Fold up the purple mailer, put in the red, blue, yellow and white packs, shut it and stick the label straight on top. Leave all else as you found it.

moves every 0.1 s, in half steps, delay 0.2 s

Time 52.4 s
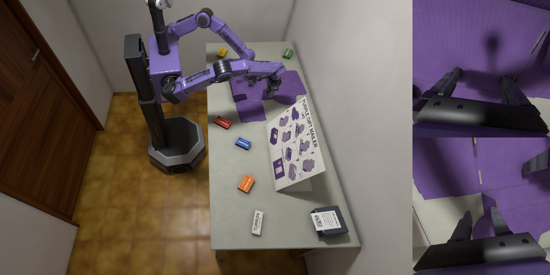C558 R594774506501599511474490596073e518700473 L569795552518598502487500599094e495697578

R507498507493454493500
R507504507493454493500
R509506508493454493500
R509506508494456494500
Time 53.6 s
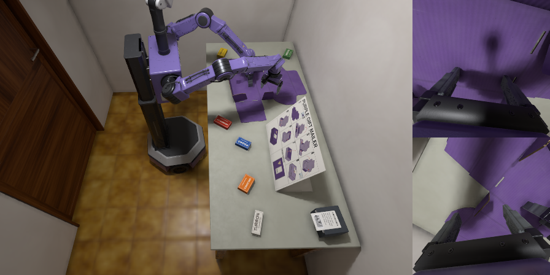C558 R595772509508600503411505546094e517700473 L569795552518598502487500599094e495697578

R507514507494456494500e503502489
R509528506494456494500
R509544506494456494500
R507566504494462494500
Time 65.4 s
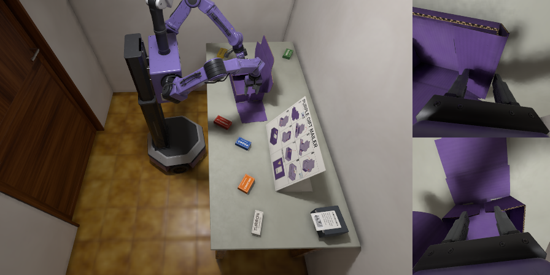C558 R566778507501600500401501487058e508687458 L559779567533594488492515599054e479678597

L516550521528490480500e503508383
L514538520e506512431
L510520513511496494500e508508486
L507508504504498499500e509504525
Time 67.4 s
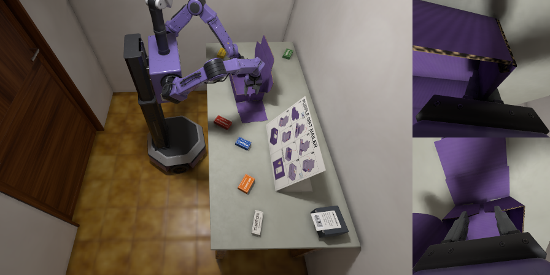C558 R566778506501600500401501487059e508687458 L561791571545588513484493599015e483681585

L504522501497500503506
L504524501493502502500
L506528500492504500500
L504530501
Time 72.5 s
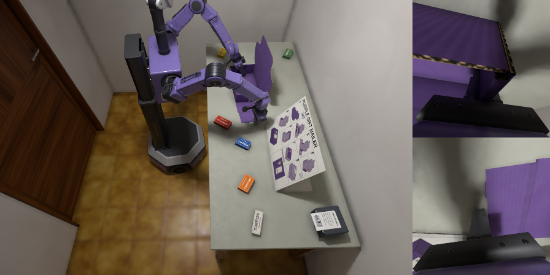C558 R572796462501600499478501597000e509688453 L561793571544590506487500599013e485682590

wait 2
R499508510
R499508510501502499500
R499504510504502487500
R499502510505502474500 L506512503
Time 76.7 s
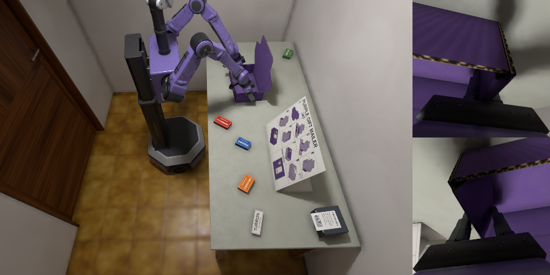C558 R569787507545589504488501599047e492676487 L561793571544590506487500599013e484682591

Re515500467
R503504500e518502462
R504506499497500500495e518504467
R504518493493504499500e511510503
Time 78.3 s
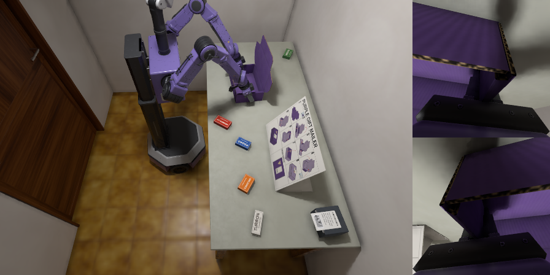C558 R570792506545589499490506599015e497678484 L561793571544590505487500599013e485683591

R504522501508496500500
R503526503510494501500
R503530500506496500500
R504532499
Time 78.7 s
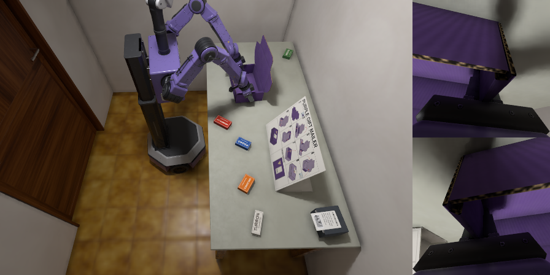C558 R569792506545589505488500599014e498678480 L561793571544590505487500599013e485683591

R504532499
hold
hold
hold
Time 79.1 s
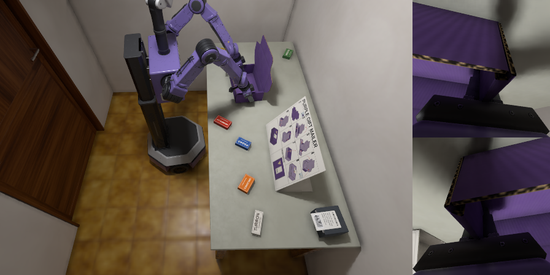C558 R569792506544590505488500599014e499679479 L560793571544590505487500599013e485683591

R506530497
R506526497
R506520497
hold
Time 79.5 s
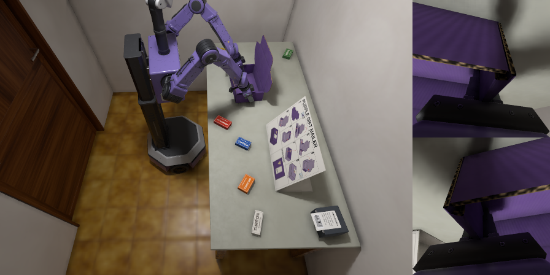C558 R569793506544590505488500599014e499679479 L560793571544590505487500599013e485683591

R507518498
hold
hold
R507518498499498496517
R506514497496500496500
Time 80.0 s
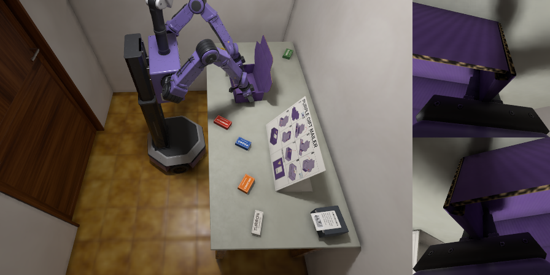C558 R569793506543590505488500599013e499679479 L560793571544590505487500599013e485683591

R507510496491504494500
R507506493484508493500
R507506493482510493500
R507506493
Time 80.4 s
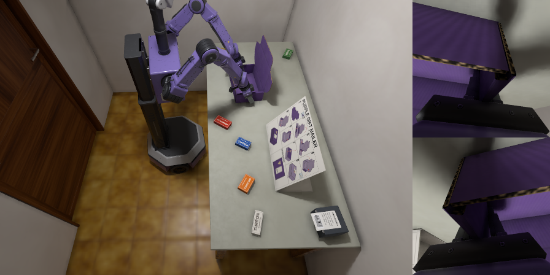C558 R569793506544590501489504599031e498679482 L560793571544590505487500599013e484682591

R506508497491504494469
R507508498
R506508497496502496500
R507510496
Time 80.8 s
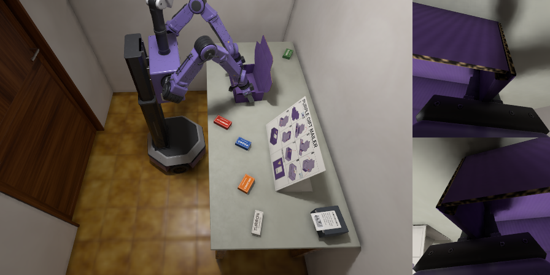C558 R569792506545589497491508599016e497678485 L560793571544590505487500599013e484682591

hold
hold
R507510496
R507512498496502496500
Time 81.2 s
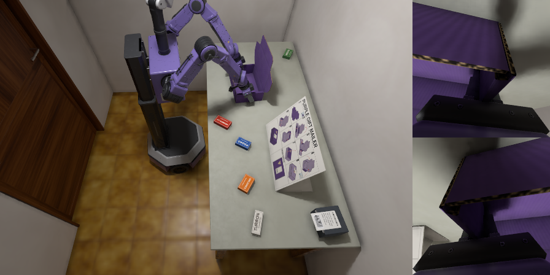C558 R569792506545589499490506599015e497678484 L560793571544590505487500599013e485682591

R506514500501500499506
R507516501507498498500
R506520503510494498500
R506524503
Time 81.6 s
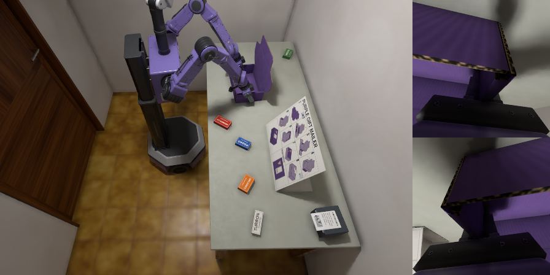C558 R569792506544590502489503599014e498678483 L560793571544590505487500599013e485683591

R506528500504496499500
R507532498
R507534498
R507534498
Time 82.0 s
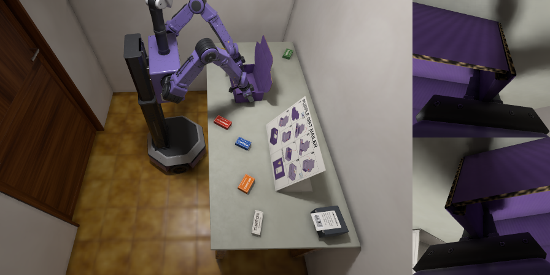C558 R569793506544590505488500599014e499678480 L560793571544590505487500599013e485683591

hold
hold
R507530498
R507524498
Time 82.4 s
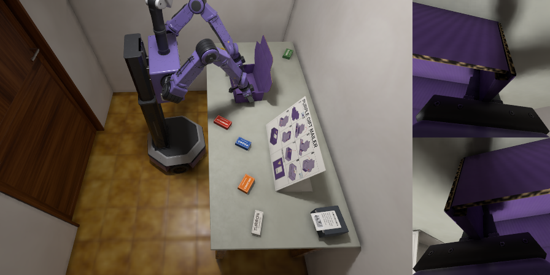C558 R569793506544590506487500599014e499679479 L560793571544590505487500599013e485683591

R507518498
R507516498
hold
hold
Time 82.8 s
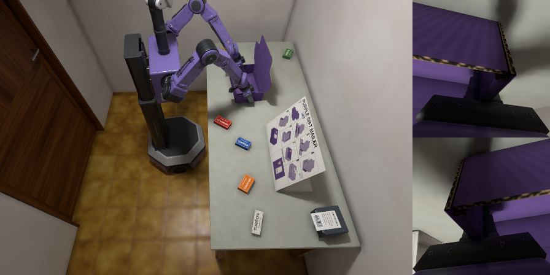C558 R569793506543590506487500599014e499679479 L560793571544590505487500599013e485683591

hold
R507510498
R507506498501500496504
R507504498 L506506500
R508504497 L506502500
R508504489
R510504476499502496500 L507500498
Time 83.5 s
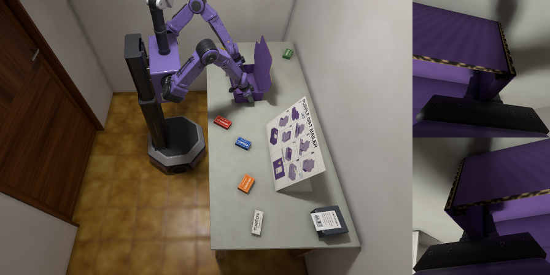C558 R569793506543590506487500599013e499678479 L560793571544590505487500599013e484682591

R509506462500506497500 L508502491
R509506445500508497500 L513502484500502497500
R510506429500510497500 L517502474500504497500
R513506415500512497500 L521502467500506497500e514514491
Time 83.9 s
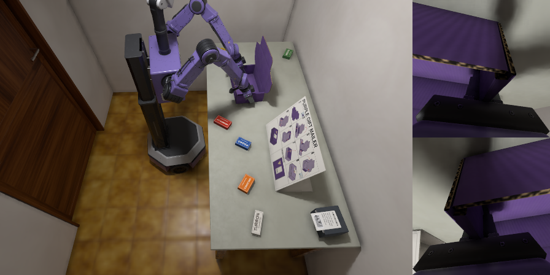C558 R570793503544590505489500599013e499678478 L562793568544590505488500599013e485683589

R514506405500514497500 L526502459500508497500
R514506402500516497500 L531502454500510497500
R513508404500514497500 L533502451500512497500
R513508412500514497500 L535504450500512497500
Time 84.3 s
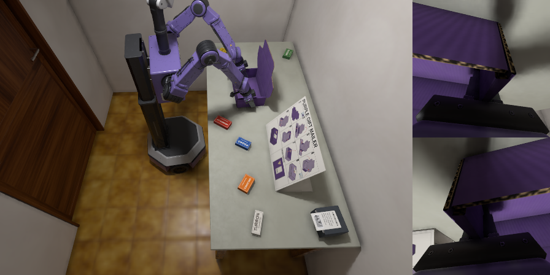C558 R571793493544590503494500600014e498677474 L566793558544590503492500600014e488686586

R510508423499512499500 L533504454500510497500
R508508438499510499524 L529502459500508497500
R508506455 L524502467500506497500
L521502467499506496524
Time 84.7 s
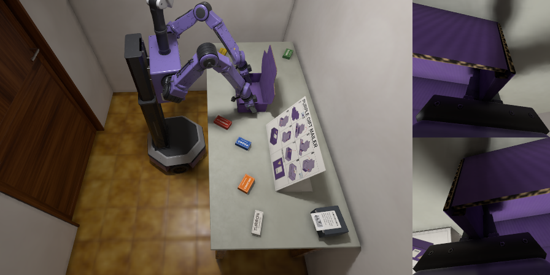C558 R572792481544590499500501600038e499677469 L571793548544590501499500600014e492691584

R506508491 L515502476
hold
hold
hold
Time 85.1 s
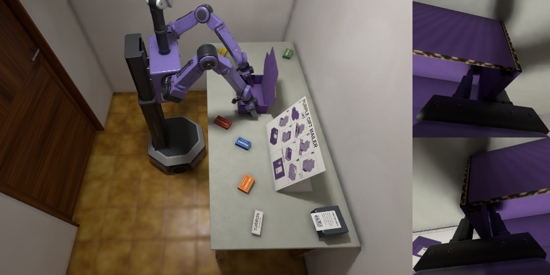C558 R572793479544590499501500600038e499677468 L573793545544590499501500600038e493693583

hold
R494476500500500500500e484488471 L496478499501500501500e493490510
R484446502500500506500e464478434 L487452502501500504500e485476524
R470414502502500510500e444470409 L476424507500498508500e475464540
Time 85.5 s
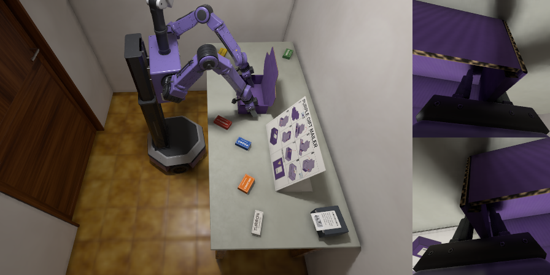C558 R572792479544590499501500600038e498677466 L573792545544590499501500600038e493693583

R453402502502504516540e437472407 L462412516500498511500e470458548
R439406497503508520540 L458410532500498514500
R431420488503516523533 L458420543500500514500
R423442476505524524500 L463438558500500511500
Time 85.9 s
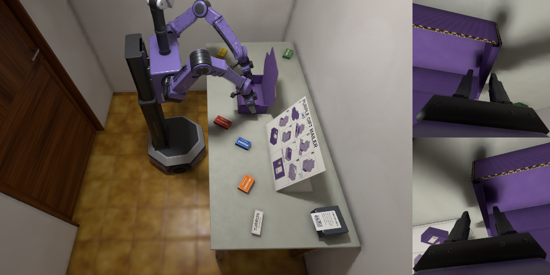C558 R564776478536593499505499600078e488672451 L567777548539592500500500600038e488686591

R415462467506530525500e441492446 L466454573500500508500
R415480464506530525500e465534384 L471474578
R423492464506528523500e487588330 L476488577
R432500461506528520500e499632312 L480500575
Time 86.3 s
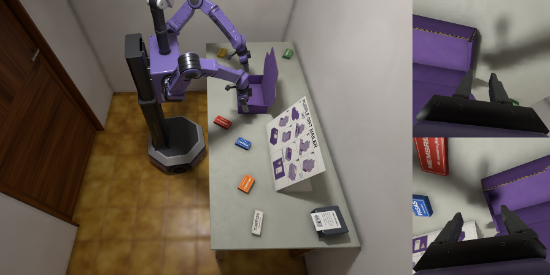C558 R552769474524597497519498598085e478670440 L562769558535594500500500600038e481681602

R427510454506532520500e498674319 L476508582
R415516450506538523500 L470512591
R400524450506540525500 L475510571
R398528450505538524500 L485504538
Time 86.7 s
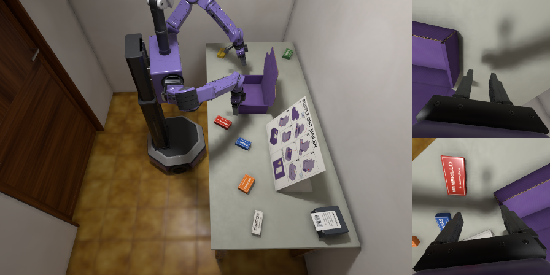C558 R539770467511599498537497593085e476697408 L558770572534594500500500600038e475679612

R426524461503528517500
R460516478
hold
hold
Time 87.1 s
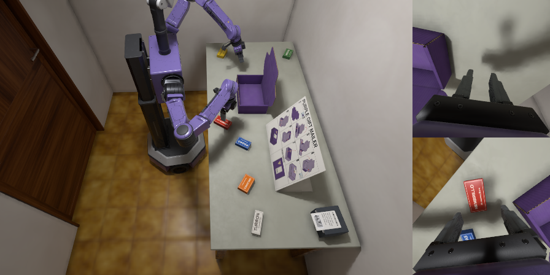C558 R526774460501600501554499584085e472733396 L556770577534594500500500600038e473679615

hold
hold
hold
hold
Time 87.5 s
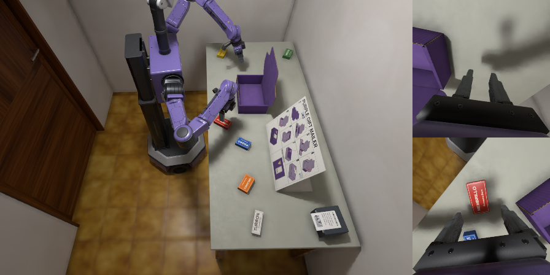C558 R525774460500600500554500584085e472733396 L556770577534594500500500600038e473679615

R497498500 L499500501
R494496500 L496498501
hold
hold
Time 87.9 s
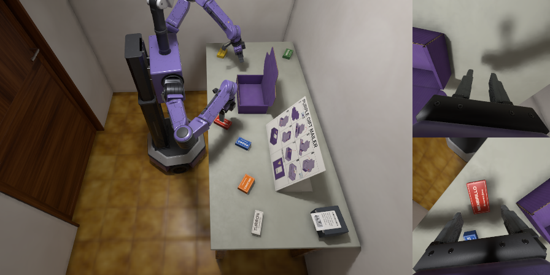C558 R524774460500600500554500584085e472734396 L556770577534594500500500600038e473679615

hold
hold
R497534500
R494570497500502500500e487538499
R494592497e483540497
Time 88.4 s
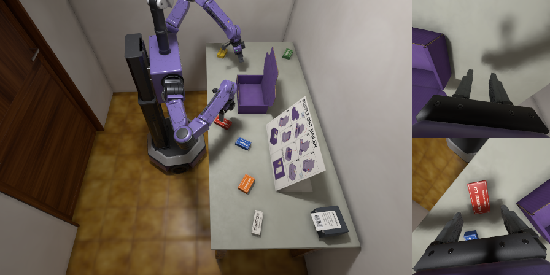C558 R524774460500600500554500584085e472735396 L555770577534594500500500600038e473679615

R496590496500502500500e484520499
R499576499e486512497
R499560499e493502499 Le503500503
R500538500
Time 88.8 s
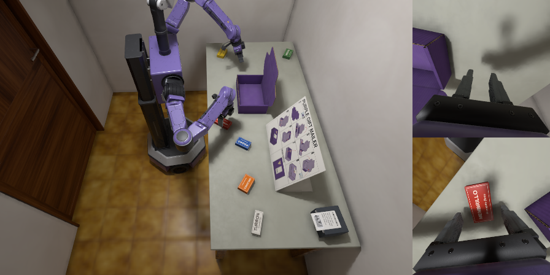C558 R523789459500600500555500584085e469740396 L555770577534594500500500600038e473679615

hold
hold
R499500501500500500462
hold
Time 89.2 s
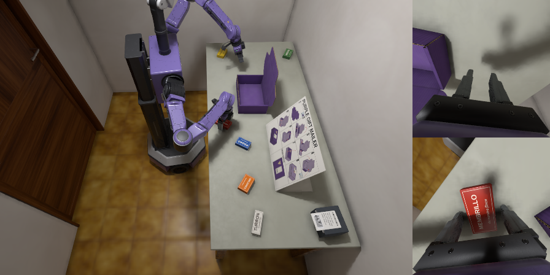C558 R523795459500600500555500584085e469740396 L555770577534594500500500600038e473680616

hold
hold
R500500500
hold
